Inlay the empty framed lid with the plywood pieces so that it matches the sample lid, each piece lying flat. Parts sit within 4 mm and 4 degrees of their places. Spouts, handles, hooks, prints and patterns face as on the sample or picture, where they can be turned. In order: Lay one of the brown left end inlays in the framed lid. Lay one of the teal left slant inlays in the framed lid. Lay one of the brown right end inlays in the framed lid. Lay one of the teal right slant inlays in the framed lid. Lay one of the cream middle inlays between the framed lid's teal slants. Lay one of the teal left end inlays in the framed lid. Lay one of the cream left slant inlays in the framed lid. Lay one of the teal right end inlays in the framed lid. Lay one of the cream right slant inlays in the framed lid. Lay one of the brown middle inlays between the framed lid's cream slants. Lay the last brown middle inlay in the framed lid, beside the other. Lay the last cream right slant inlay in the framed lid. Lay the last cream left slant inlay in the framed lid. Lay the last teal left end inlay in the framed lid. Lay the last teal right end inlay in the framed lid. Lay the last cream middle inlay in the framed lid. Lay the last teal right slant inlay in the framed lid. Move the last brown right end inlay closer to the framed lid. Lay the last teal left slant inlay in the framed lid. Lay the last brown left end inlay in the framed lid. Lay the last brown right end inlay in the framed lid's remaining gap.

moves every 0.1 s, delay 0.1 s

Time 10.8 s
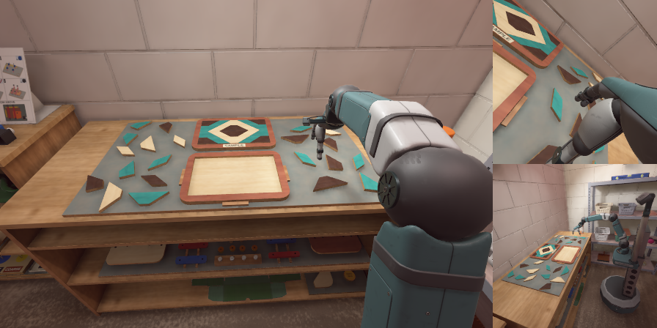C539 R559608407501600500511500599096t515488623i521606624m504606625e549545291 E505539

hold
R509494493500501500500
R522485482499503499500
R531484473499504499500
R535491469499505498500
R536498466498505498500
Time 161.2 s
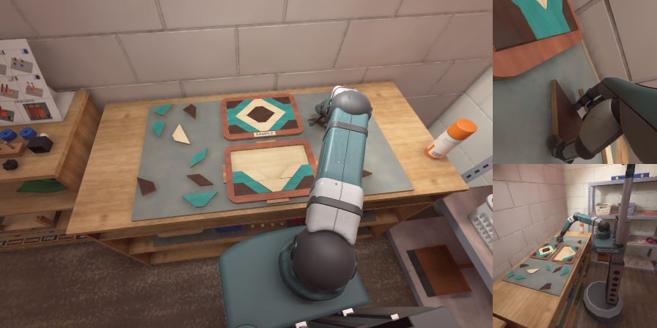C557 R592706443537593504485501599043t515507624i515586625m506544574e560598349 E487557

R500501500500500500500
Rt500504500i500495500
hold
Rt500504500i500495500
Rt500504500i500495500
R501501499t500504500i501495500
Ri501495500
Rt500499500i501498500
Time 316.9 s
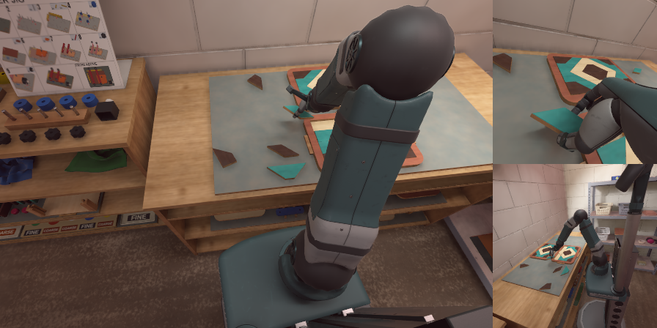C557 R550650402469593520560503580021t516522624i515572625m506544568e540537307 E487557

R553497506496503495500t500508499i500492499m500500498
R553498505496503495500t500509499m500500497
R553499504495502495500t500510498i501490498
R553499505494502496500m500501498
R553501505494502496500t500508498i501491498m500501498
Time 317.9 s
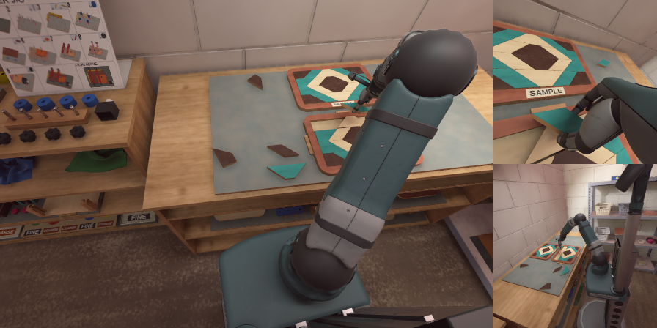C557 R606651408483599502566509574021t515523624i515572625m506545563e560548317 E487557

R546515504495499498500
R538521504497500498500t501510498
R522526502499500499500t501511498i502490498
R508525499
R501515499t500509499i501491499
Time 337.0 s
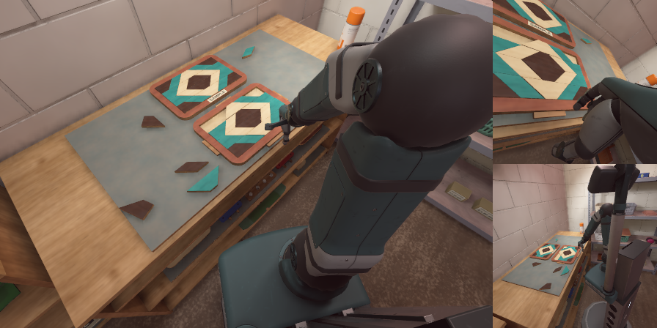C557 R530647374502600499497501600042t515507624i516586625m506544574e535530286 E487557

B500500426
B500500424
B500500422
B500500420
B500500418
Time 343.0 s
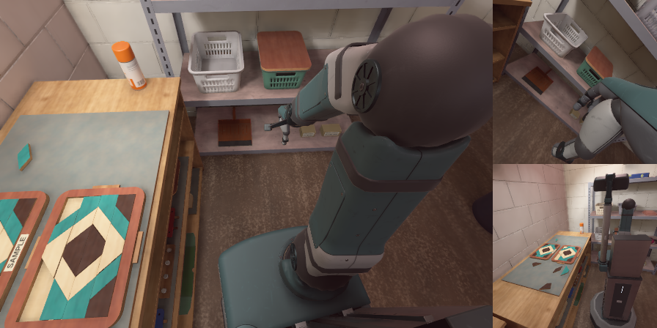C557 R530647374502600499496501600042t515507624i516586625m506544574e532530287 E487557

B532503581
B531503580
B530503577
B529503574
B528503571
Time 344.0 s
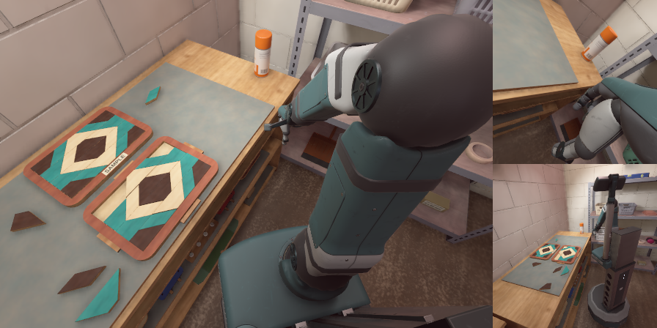C557 R530647374502600499496502600042t515507624i516586625m506544574e534530286 E487557

B518502548
B516502542
B515502537
B513501531
R501500500 B510501525
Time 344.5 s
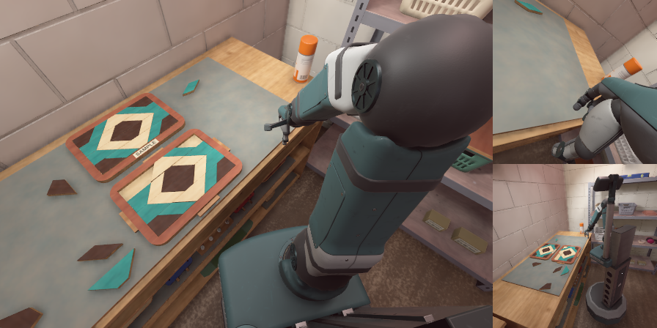C557 R530647374502600499496501600042t515507624i516586625m506544574e533530286 E487557

B507501520
B505501516
B503501511
B501501507
B500501511
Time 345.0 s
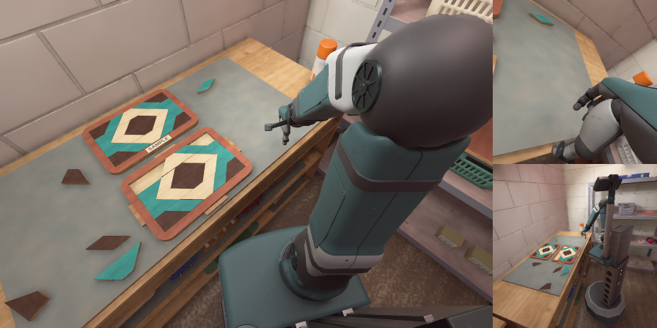C557 R530647374503600499496501600042t515507624i516586625m506544574e534530286 E487557

B500501524
B500501540
R499500500 B500501552
B500501561
B500501567
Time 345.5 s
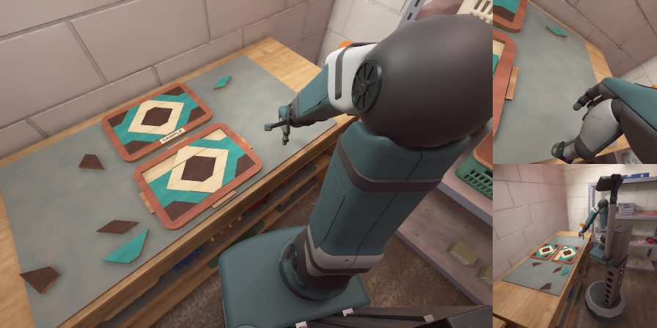C557 R530647374502600499496501600042t515507624i516586625m506544574e534530286 E487557

B500501571
B499501572
B499501569
B499501564
B499501555
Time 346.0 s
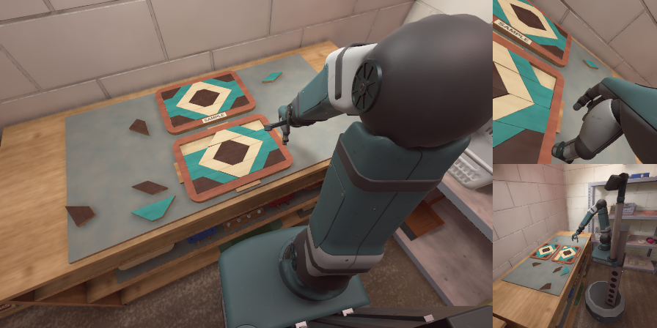C557 R530647374502600499496501600042t515507624i516586625m506544574e533530286 E487557

B499501543
B499501530
B499501516
R501500501
hold
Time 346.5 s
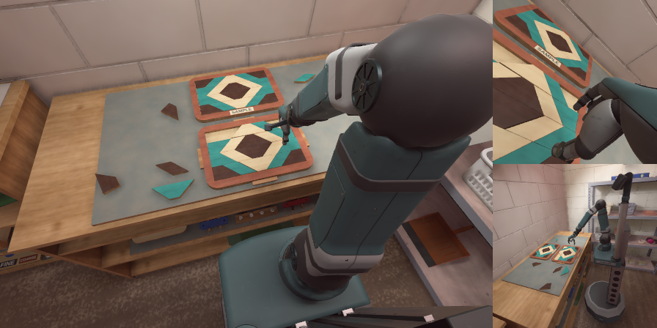C557 R530647374503600499496501600042t515507624i516586625m506544574e534530286 E487557

hold
hold
R503496509501499499500t500505500i500495500 B500500500
R507492520502497497500
R511493532502495494500i500495500
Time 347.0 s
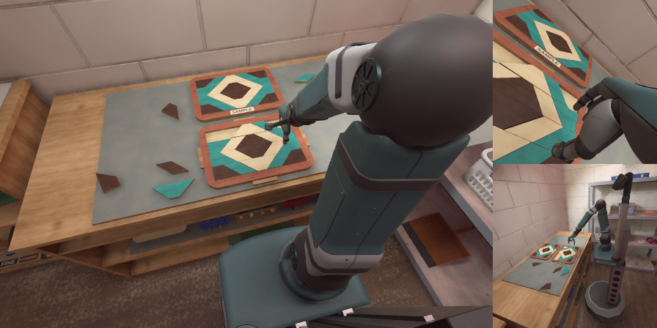C557 R531646377504600500495500600039t515509624i516584625m506544574e534530288 E487557

R514496541503494493500t500504500i500496500
R516499546504493492500
R517501548505492491500i500497500
R517503549505492491500t500502500i500499500
R517504549504492491500t500503500i500496500
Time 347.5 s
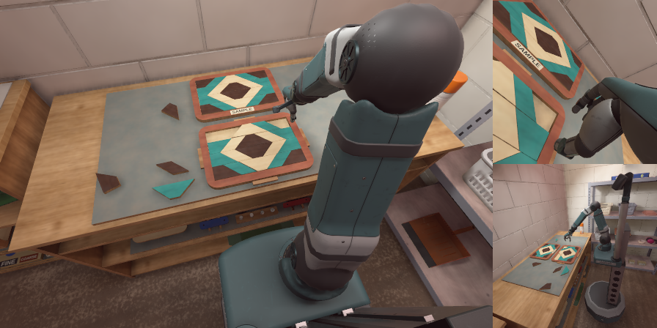C557 R538644398516598506483497599032t515514624i516579626m506544574e535534301 E487557

R518505549504492490500t500501500i499500500
R518506548505492490500
R517506548505492490500i500502500
R516507549505492490500
R516508549504492490500
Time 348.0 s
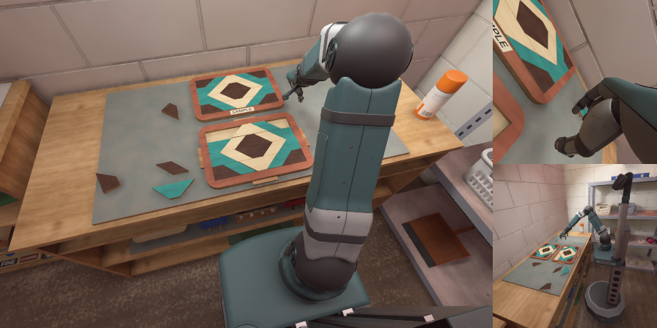C557 R548647425532593516468494595030t515515624i515578626m506544574e538545320 E487557

R517509548504492489500
R517510548504492489500
R516511548504492489500
R516511548504492489500
R516513547504493489500
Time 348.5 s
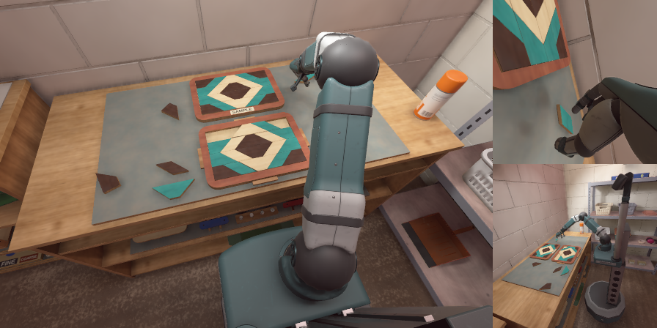C557 R558652452546585527453497588031t515515624i515578626m506544574e542563337 E487557

R516516547504493489500
R515519544504493490500
R510523530503495493500
R505524515502497496500
R501515506
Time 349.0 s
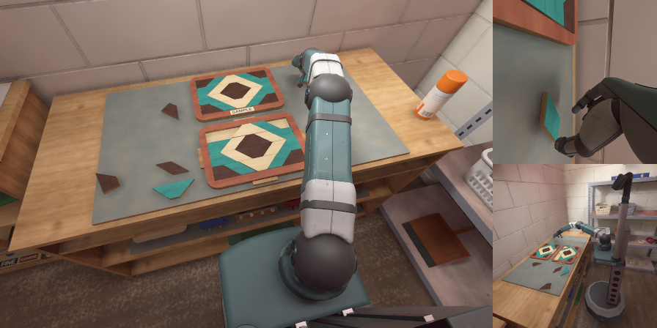C557 R567662475556573538443502582031t515515624i515579626m506544574e545593351 E487557

hold
hold
hold
hold
R499508500
R498515500501499499500
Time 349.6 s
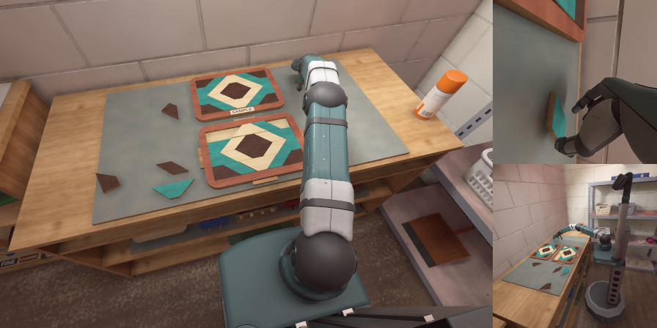C557 R567665476557573539442502582031t515515624i515579626m506544574e545594351 E487557

R498516500
R499511500
R500506500
hold
R500501500
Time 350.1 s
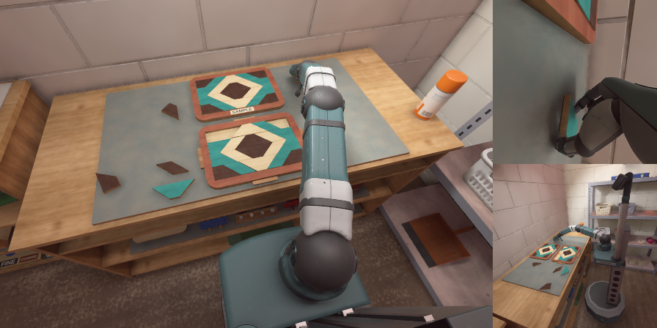C557 R566671476557572540441502581030t515515624i515578625m506544574e545598352 E487557

hold
Rt500505500i500495500
hold
Rt500505500i500495500
Rt500504500i501494500
Rt500501500i501498500
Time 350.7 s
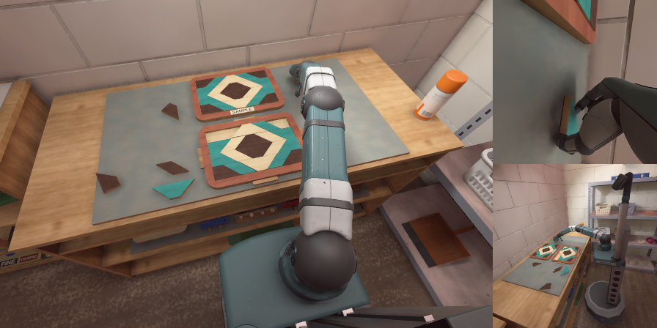C557 R566671476557572540441502581025t515520624i515575626m506544574e545598352 E487557

Rt500505499i501493499m500500499
Rt500509498i501489498m500500497
Rt500510498i501488498
R501501499499501501500i501488498m500500497
R501500498496504505500m500500497
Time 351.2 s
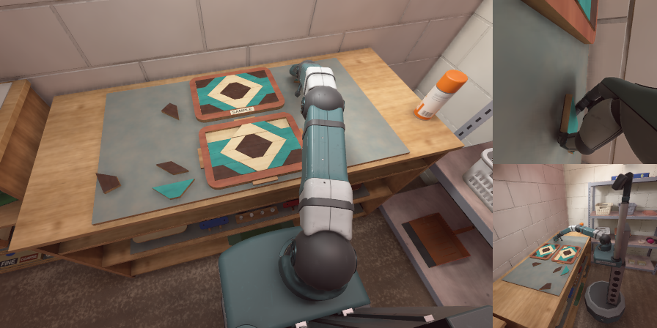C557 R566671476557572539442501581020t515523624i514573625m506544571e545598352 E487557

R501499496493507510500t501509499m500500497
R501498495492510512500t501507499i502490498m500500497
R500499494493511512500t501509498i502489498m500500497
R500499494494511512500t501508499i502490499m500500497
R500500494494512512500t501507499i502492499m500500497
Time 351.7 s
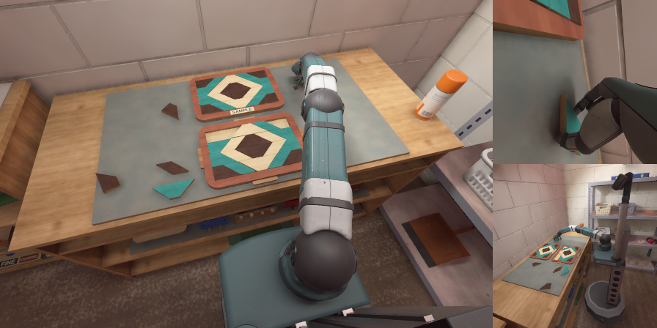C557 R566671473547586523455501589020t515523624i515572625m507544567e545601353 E487557

R501500493494512512500i502490499m500500497
R501500492495512511500t501508499i502489498
R501501492496513511500i502488498m500501498
R501501491497514511500i501489498
R501501491497514511500t501507499i501490498
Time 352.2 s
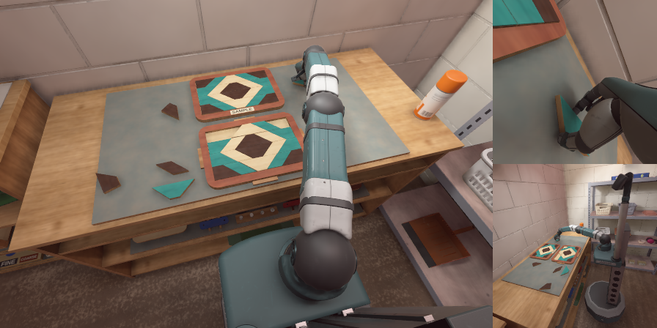C557 R565670469530595506477501597020t515523624i515573626m507544563e547603353 E487557

R501501490498514511500t501506499
R501501490499514511500i501491499m500500501
R501501489499514511500t501505499i501492499
R501501489499515510500m500500502
R501500490500514510500
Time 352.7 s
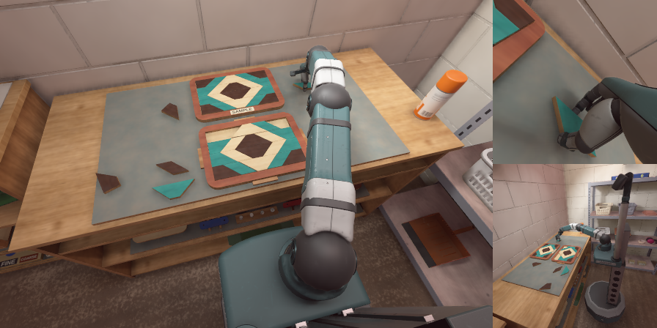C557 R565670463508600498506501600021t515523624i515573626m506545564e548594351 E487557

R500492493500508506500t500504499i501493499m500499502
R500480497i501494499m500499502
R500466500m500499502
R498459499m500500502
R485464488499496499500
